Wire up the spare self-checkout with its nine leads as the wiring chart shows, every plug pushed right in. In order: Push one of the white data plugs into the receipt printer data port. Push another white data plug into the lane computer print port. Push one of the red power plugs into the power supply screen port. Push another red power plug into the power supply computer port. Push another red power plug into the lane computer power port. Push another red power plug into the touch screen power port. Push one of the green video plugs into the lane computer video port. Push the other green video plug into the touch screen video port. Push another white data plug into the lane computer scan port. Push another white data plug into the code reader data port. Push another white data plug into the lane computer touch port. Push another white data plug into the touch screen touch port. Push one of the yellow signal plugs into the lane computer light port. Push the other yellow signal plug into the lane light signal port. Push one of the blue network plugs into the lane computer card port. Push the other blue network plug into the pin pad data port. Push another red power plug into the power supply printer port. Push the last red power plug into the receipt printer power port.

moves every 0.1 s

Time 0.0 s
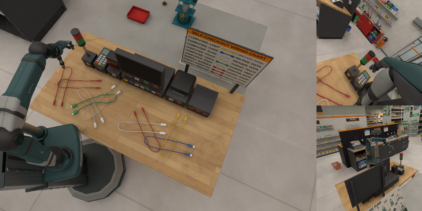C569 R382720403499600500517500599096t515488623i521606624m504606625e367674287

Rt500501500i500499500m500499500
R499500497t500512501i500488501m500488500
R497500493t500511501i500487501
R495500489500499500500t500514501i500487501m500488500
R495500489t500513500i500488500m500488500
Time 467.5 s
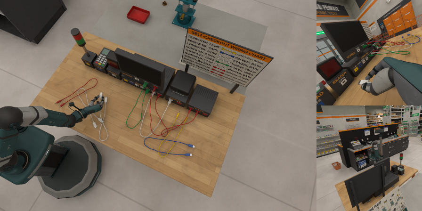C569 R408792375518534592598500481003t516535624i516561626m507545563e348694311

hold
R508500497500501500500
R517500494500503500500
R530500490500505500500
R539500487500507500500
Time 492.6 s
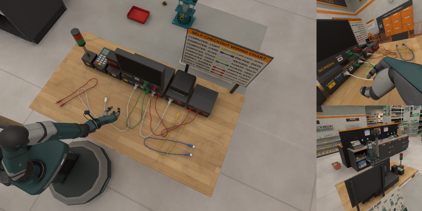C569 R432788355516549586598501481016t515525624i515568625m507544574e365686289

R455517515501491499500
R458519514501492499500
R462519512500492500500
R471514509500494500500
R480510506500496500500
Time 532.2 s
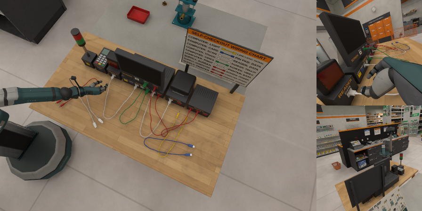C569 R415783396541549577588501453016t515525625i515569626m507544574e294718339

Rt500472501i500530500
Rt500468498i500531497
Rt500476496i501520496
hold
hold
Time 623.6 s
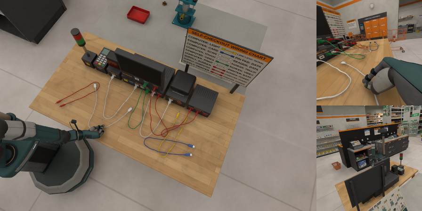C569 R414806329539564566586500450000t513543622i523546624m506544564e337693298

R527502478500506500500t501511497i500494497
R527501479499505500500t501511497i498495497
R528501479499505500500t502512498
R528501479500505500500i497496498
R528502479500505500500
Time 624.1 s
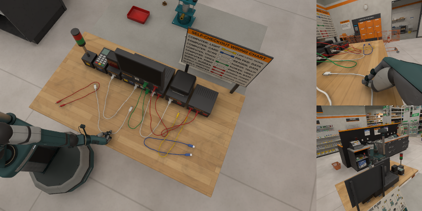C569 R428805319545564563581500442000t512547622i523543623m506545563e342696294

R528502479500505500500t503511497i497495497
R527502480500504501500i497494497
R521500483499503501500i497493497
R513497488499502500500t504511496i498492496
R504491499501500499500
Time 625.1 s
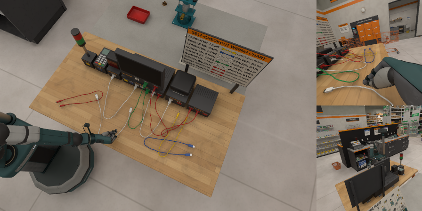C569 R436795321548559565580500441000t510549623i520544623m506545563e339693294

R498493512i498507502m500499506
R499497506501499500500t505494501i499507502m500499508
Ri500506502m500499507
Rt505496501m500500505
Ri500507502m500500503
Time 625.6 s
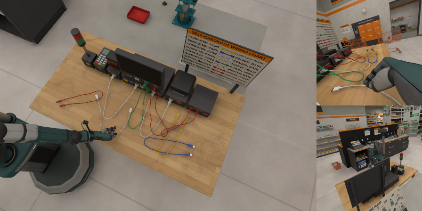C569 R436793325548558566581500442000t509546622i519545624m506544573e338693295

Rt504496501i501506502
Rt504497501
Ri501506502
Rt503498501m500500499
Ri501505502
hold
Ri501506502m500500499
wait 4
Rt502497501
hold
hold
hold
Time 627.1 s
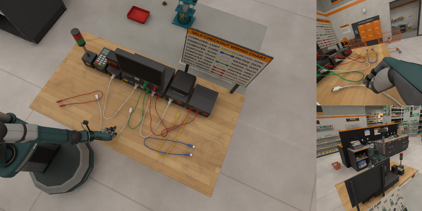C569 R436793325548558566581500442000t509545622i521545624m506544572e338693295

hold
Ri501504501m500500499
Rt502498500
Ri501505502
Rt502499500i501505502
Rt502500500m500500499
R499500501t502499501
R496498506501499499500t501493502i500506502m500499500
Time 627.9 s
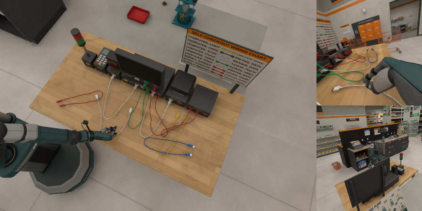C569 R436793325547557567581500442000t510545621i522549625m506544571e338693295

R491495513501498499500t501484502i499515502m500500503
R486491521501496499500t501480501i498521502m500500504
R481487528501494499500t501485500i497517500
R478486533501493499500t502492500i498509498
R477485535501493499500t502497501i498503498
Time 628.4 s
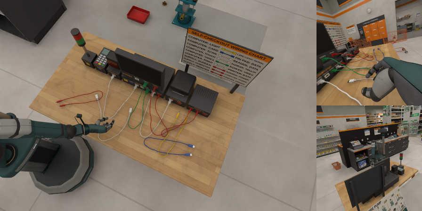C569 R427788338542555572586499449016t512525623i519569626m506544574e333689298

R478487534502493500500
R481488530502494500500t501500501i498500500
R485491522501495500500t501501501i498500500
R490494515
Rt501501500
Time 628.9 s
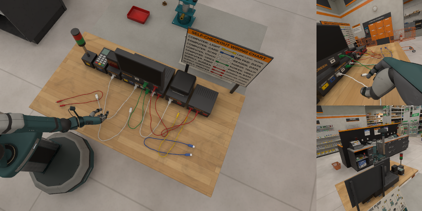C569 R419783349537554576590500456017t513525624i516569626m506544574e326686301

hold
Rt502500500i499499499
R499500501500500499500
Rt501500500
R500500500500500500500
hold
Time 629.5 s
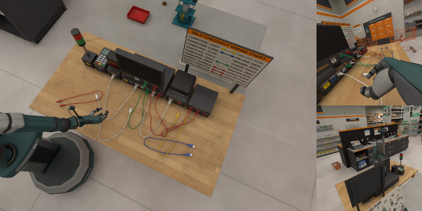C569 R419783349537554576590500457016t515525624i515568625m506544574e326686301

hold
B502500500
B509500500
B521500499
B535500499
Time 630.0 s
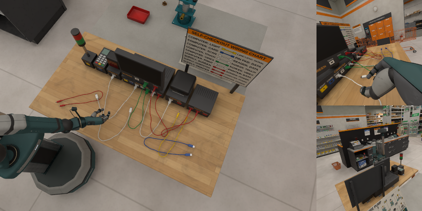C569 R424783347537554576590500456015t515525624i515568625m506544574e329686299

B548500499
B557500499
B563500499
B566500498
B565500498
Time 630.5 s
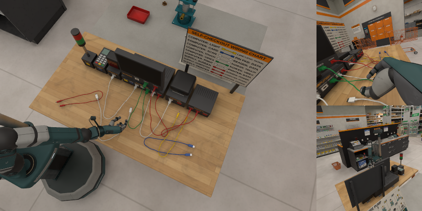C569 R452783333537554576590500456015t515525624i515568625m506544574e356686287

B561500498
B554500499
B545500499
B533500499
B519500499
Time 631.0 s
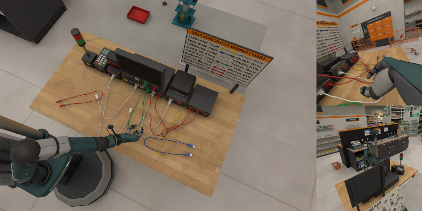C569 R474783322537554576590500456015t515525624i515568625m506544574e379686275

hold
hold
hold
hold
R496503504500499500500
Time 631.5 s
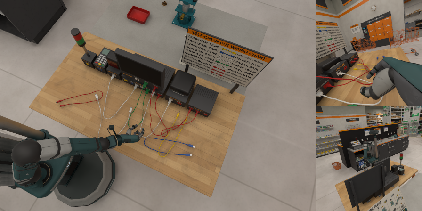C569 R474783322537554576590500456015t515525624i515568625m506544574e381686274

R489506510501498500500
R482511517501496500500
R476515522501494499500
R472518527501493499500
R469520529502493500500
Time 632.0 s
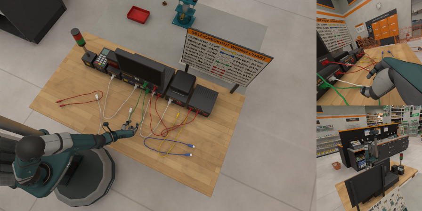C569 R463790332531552580593500464015t515525624i515568625m506544574e382688279

R471519528502493500500
R473517525502493500500
R479512520501495499500
R486508514501496500500
R492504507
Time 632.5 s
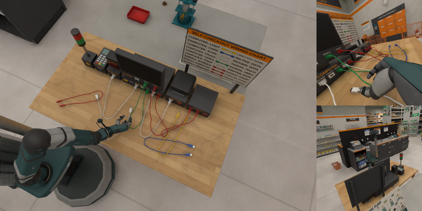C569 R452797342524550583596500473015t515525624i515568625m506544574e384691286

R497501503
R499500501
hold
hold
hold
R498502508500498500500
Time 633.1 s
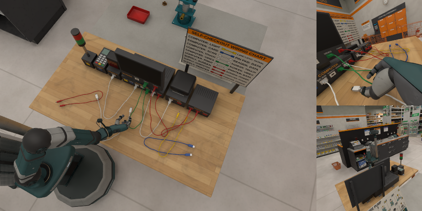C569 R452797343523550583596500473015t515525624i515568625m506544574e384692287

R496505518500496500500
R493508528500494500500
R492509532500494500500
R494511525500495500500
R498511515
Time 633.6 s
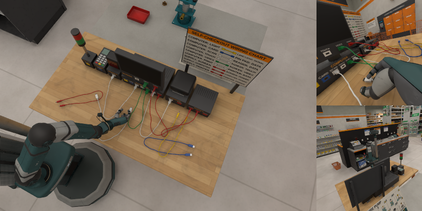C569 R449802356516550585598500481015t515525624i515568625m506544574e385696294

R505508505
R511505499500501500500
R515502497500502500500
R515501496500502500500
R512501497500502500500
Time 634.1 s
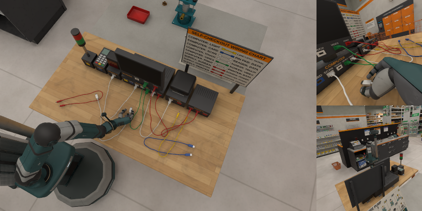C569 R454804356518550584598500479015t515525624i515568625m506544574e388699295

R508503498
R504508498
R501511499
R499508499
hold
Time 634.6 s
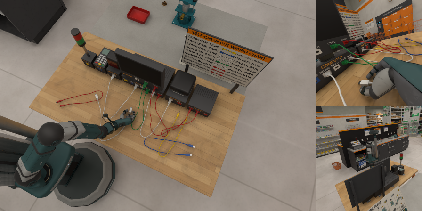C569 R456806355519550585598500478015t517526624i516568625m506544574e391701296

Rt499503500i500498500m500500499
Rt499508499i500493499m500500497
R500503500t500513497i501488497
R500503500t499514496i501485496m500500497
Rt499511497i501488497m500500497
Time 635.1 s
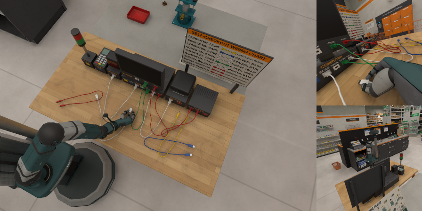C569 R456807355519550585598500478003t517534623i517561624m507544571e391702296

Rm500500497
Rt499510497m500500497
Rt499511497i501489497m500500497
Rm500500497
hold
Rt500512496i502488496m500500497
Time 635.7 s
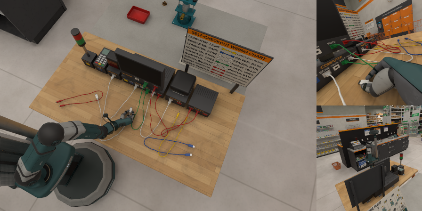C569 R456807355519550585598500478002t517534623i516560624m507544566e391702296

hold
R499502500
R500495500i501488496m500501498
R500487500501500500500
R503476495503502499500t499510497i500490497
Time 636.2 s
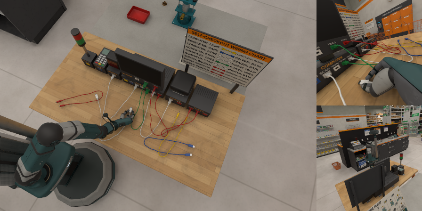C569 R456804355519550585598500478003t517535623i516560625m507545563e390700295

R505472489506504499500t499505499i500494498
R508475484509506498500t499503500i500496499
R510483482510506497500t500504499i501495499m500500501
R509490485508505497500t500506499
R506493489506503498500t501505499
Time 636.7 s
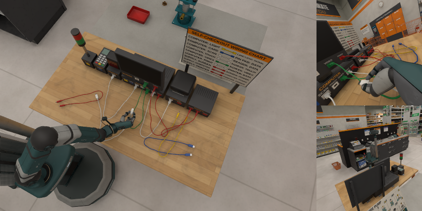C569 R460793348528537588595500470004t515534624i516561625m507545563e388696290

R503496495504502499500t500506499
hold
R500500499
hold
Ri501493498 B499500500
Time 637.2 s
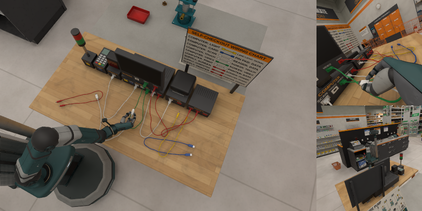C569 R461792347530534589595500468004t515534624i516561625m507545563e389696289

B492500500
B478500500
B461500501
B449500502
B443500502
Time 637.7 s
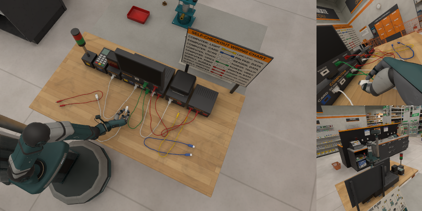C569 R448792353530534589595500468004t515534624i516561625m507545563e376696296

B444500501
B450500501
B460500501
B475500501
hold
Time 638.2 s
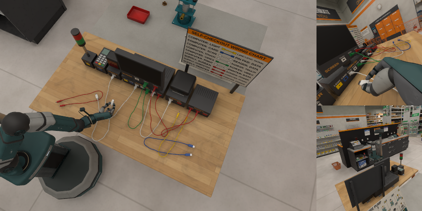C569 R427792363530534589595500468004t515534624i516561625m507545563e355696306

hold
hold
hold
hold
hold
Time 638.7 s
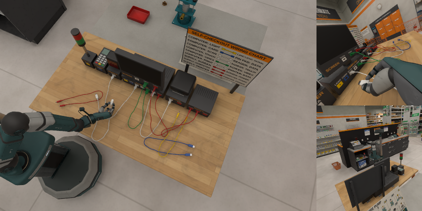C569 R427792363529534589595500469004t515534624i516561625m507545563e355696306

R506500498500501500500
R514500496500502500500
R524500493500503500500t501506498
R532500491500504500500
R535499490500505500500
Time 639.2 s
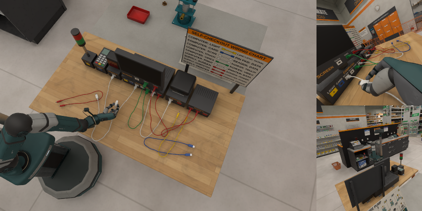C569 R436792361533534588593500465004t515534624i516561625m507545563e358698305

R534499489500505500500t501507498
R527499491t501509498i501492498
R519500493499502500500t501510497i501490497
R510500496t501508498i501491498
R504499497500501500500t501506498i501494498
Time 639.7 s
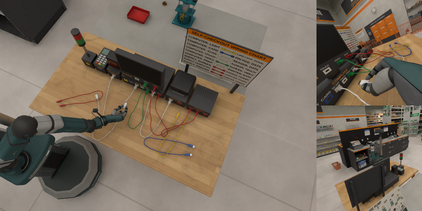C569 R448792358538535586591500460003t515535624i515561625m507545563e362701303

hold
hold
hold
B499500500
B491500500
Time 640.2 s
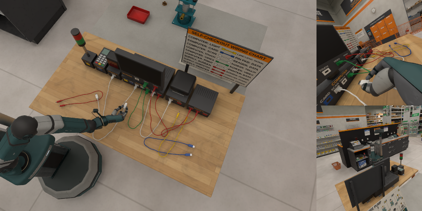C569 R448792357538534586591500459003t516534624i516561625m507545563e362701303

B476500500
B460500500
B449500501
B444500501
B446500500
